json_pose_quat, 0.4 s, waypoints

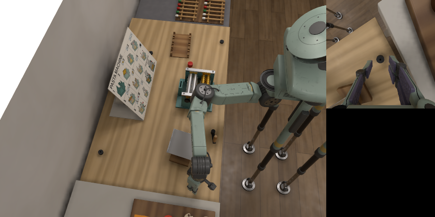R 530 488 61, 0 0 -100, 50 86 0, 42. Base. Camera 583 918 1387, 10 -52 -85, -99 -16 -2
{"arm": {"position": [0.530, 0.488, 0.061], "rotation": [0.001, -0.261, -0.965, 0.002], "gripper": 0.042}, "base": [0.000, 0.000, 0.000]}

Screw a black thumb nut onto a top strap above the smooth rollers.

{"arm": {"position": [0.530, 0.486, 0.021], "rotation": [-0.002, -0.260, -0.966, 0.000]}}
